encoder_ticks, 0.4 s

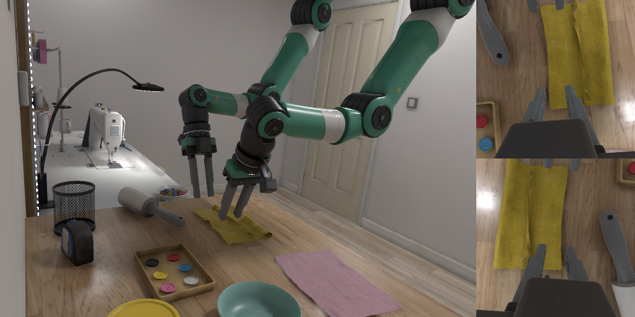R joints -5 24 71 -157 93 98, 392 -71 64, 0 39 -92, 100 -2 -1, 26. L joints -6 25 69 -157 93 97, 392 62 64, -1 -39 -92, -100 2 1, 27. Torso joints 555. Base. Camera 759 642 352, -53 -82 -23, -85 52 9
1993,2325,2858,261,3108,3159,26,1979,2337,2838,263,3103,3146,27,555,0,0,2048

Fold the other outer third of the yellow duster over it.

1999,2347,2752,258,3032,3115,26,1979,2362,2725,259,3018,3116,27,555,0,0,2048
